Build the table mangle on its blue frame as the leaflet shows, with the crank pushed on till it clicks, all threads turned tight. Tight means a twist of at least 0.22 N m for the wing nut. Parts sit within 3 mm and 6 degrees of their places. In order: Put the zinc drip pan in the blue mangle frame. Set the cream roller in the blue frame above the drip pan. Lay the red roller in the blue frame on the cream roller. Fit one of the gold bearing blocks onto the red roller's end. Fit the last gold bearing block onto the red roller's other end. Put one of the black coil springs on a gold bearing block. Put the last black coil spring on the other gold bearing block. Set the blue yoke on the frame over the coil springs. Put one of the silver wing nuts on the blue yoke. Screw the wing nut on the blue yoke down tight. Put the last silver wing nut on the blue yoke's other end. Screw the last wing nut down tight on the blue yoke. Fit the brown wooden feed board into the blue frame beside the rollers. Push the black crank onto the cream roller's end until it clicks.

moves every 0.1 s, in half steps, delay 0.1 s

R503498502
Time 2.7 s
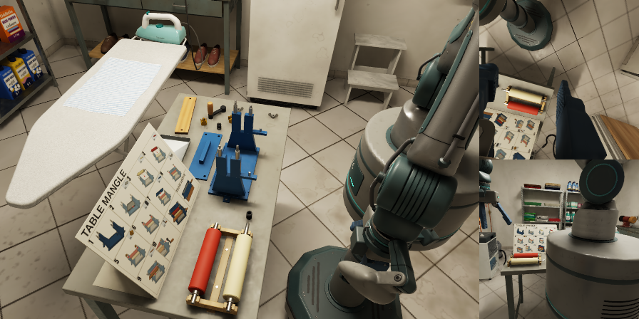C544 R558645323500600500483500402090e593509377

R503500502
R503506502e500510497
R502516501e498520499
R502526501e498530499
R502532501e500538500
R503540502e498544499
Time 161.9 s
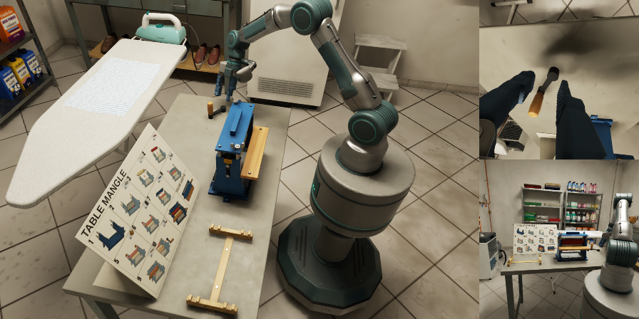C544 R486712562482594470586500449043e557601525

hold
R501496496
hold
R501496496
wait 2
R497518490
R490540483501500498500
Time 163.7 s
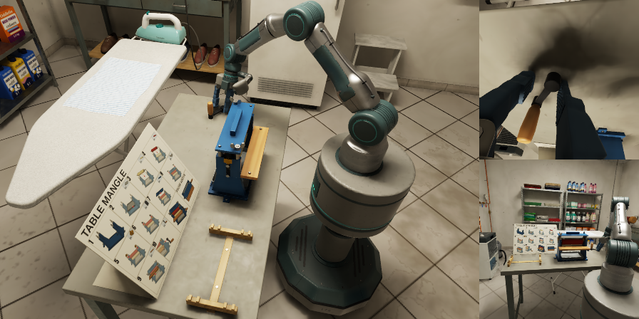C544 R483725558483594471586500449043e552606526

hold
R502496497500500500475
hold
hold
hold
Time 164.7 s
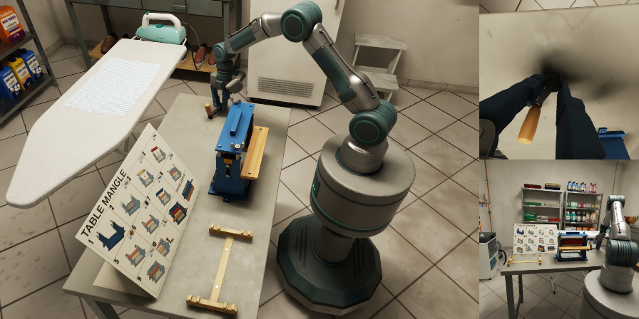C544 R482720557501599489586493449025e549604519

R481448482553502450500
R479448478549508452500
R481448472542520461500
R496456468520540482500
R514466466498556506500
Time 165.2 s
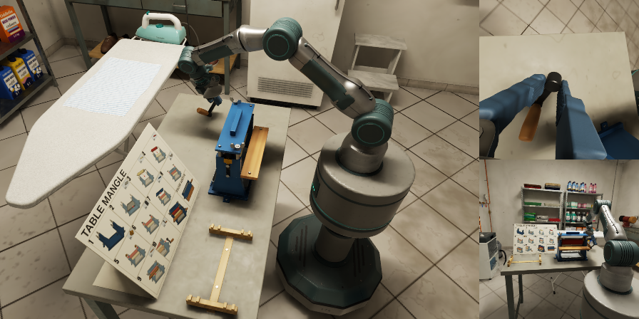C544 R477708551541588524575483436025e534612504

R529476467486566517500
R532484462481570516500
R530490458480570510500
R529492459478570506500
R529492459476570503500
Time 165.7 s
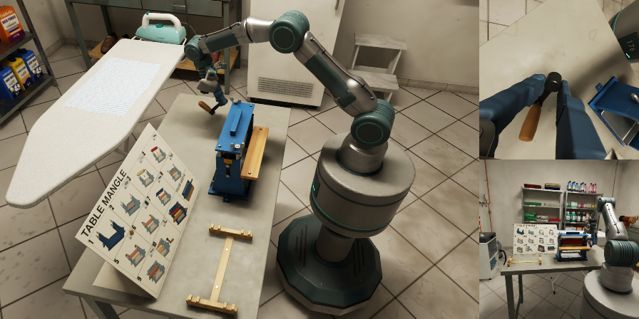C544 R483704542536593490530478407025e539608508

R531492461474570499500
R529494459475568494500
R529494459474568491500
R528494461472566487500
R527494463470564483500
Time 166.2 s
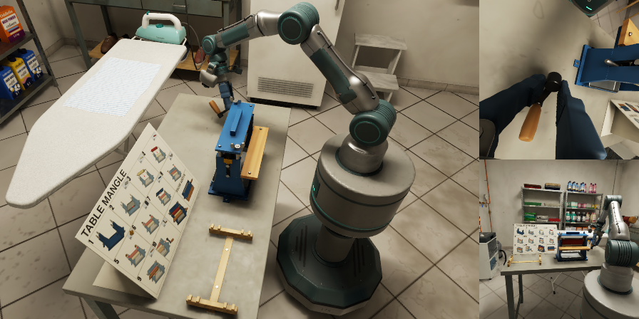C544 R491703532522585452472458414025e546604516

R526494464470562481500
R526494464469562478500
R524494466467560477500
R523496467464556474500
R522496469464554472500
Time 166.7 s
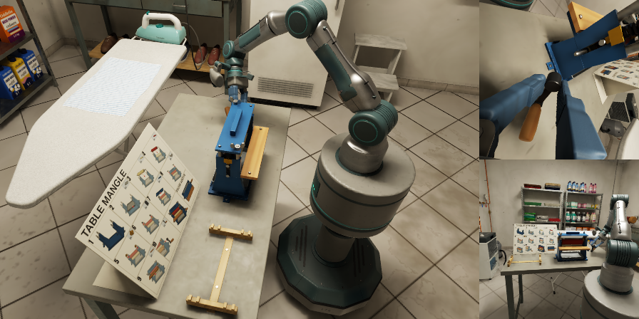C544 R497702523502564423426450456025e553603523

R521496471465552470500
R519494474468546472500
R518494478470538476500
R514496483475530480500
R512496487478524482500
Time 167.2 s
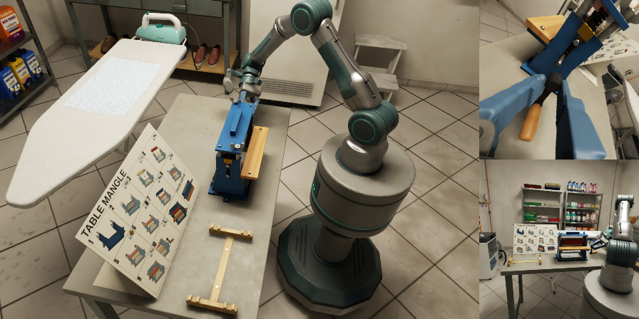C544 R501702517480542411407465504025e558603529

R508496489485518487500
R507498490491512491500
hold
R502496497498500499500
hold
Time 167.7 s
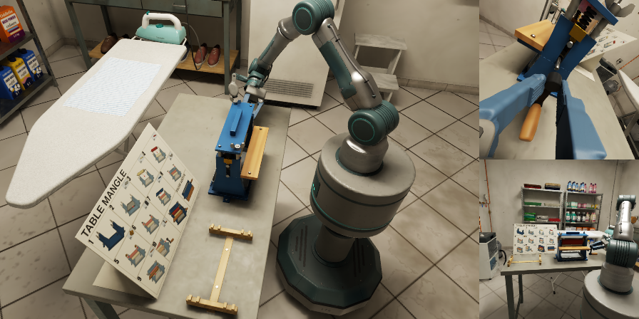C544 R503702516473535410405474519025e560603531

hold
R498500482503502500500
R497500466504502498500
R496500460505502496500
R496498468
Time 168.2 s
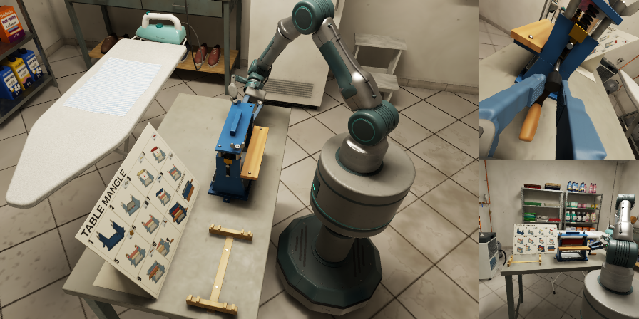C544 R502702511473537411405475519025e559601528

R496498475
R498496482
R500496490
hold
hold
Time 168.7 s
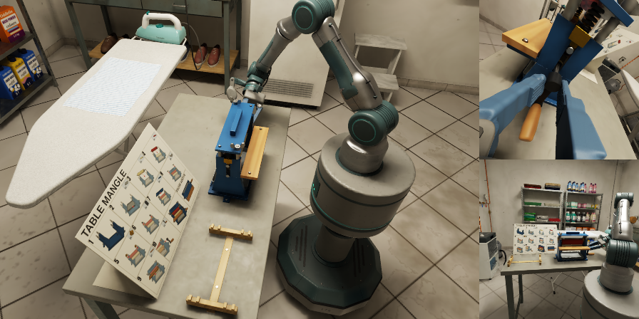C544 R501702507473537411405475519025e559600526

R500498490
R498498482
R497496476
R499496477
R498498482
R498498482
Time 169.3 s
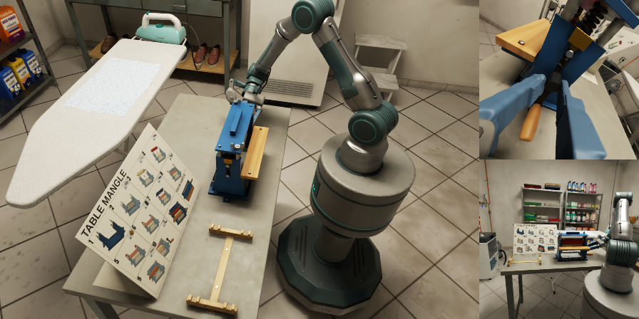C544 R500702504473537411405475519025e558599524

hold
hold
R500498490
R501498496
R502498501
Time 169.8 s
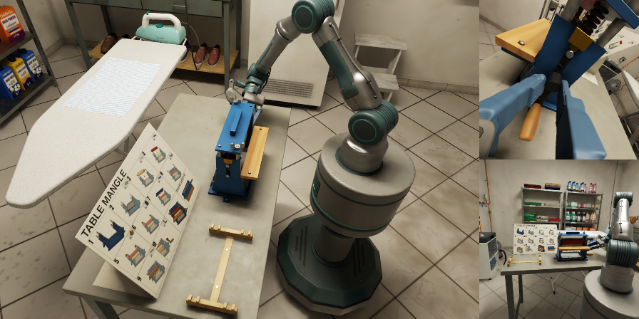C544 R500702504473537411405475519025e558599524

R503498502
hold
R502498501
hold
hold
R502498501502500501519
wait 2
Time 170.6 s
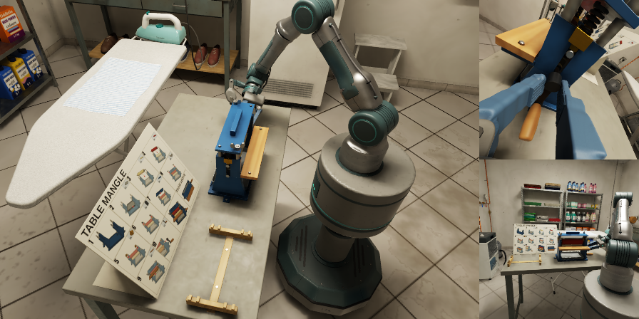C544 R500702504473538412405475519025e558599524

hold
hold
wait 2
R501498498
R498496499
hold
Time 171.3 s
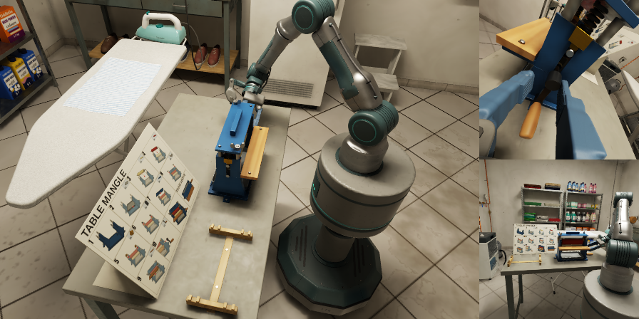C544 R500702504473538412405475519044e558599524

hold
hold
R508492516
R514482535500500500536
R520470551
R519460553
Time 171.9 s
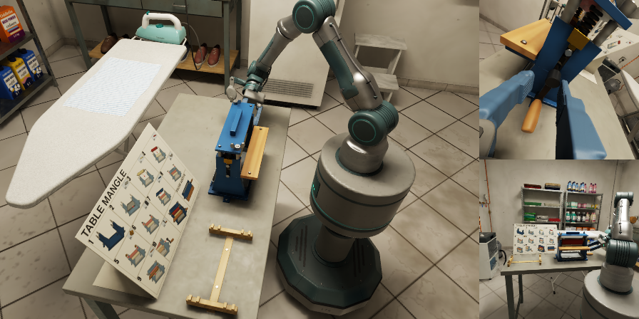C544 R502700509472538412405475519044e561599526

R516452543
R512446531
R508452520
R507460515
R505472511
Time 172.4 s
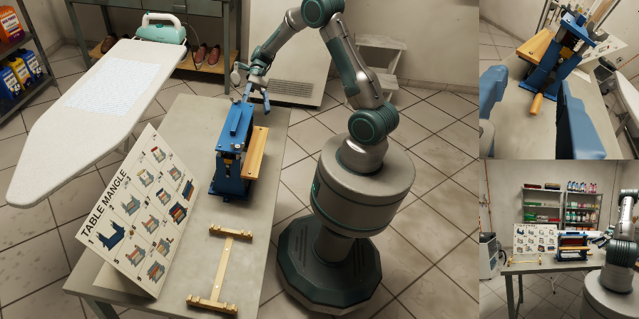C544 R504689519472538412405475519080e566595526

R505480506
R503488502
R501494498500500500500
hold
hold
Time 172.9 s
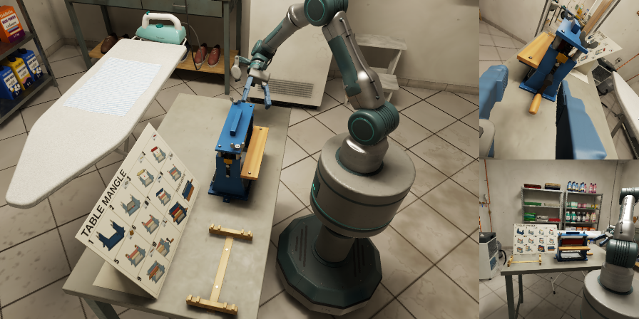C544 R505686520472538412405475519080e567594526

hold
hold
hold
hold
hold
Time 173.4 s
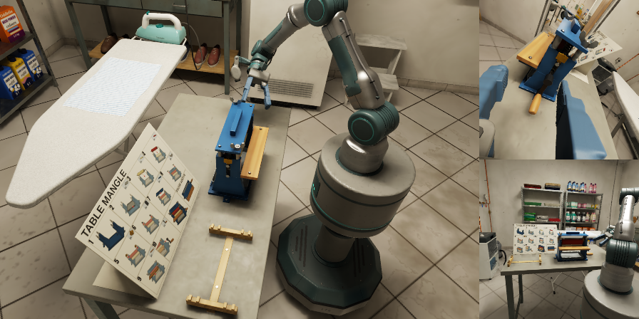C544 R505686520473538412405475519080e567594526

hold
hold
hold
hold
hold
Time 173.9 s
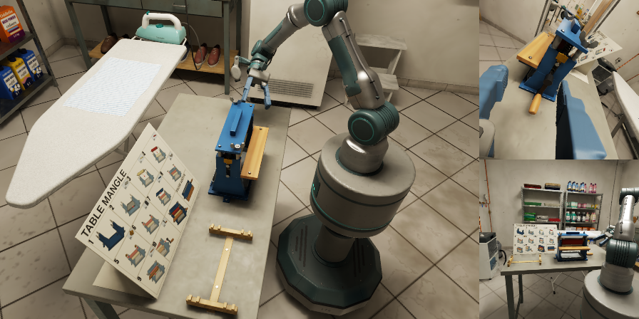C544 R505686520473538412405475519080e567594526

done
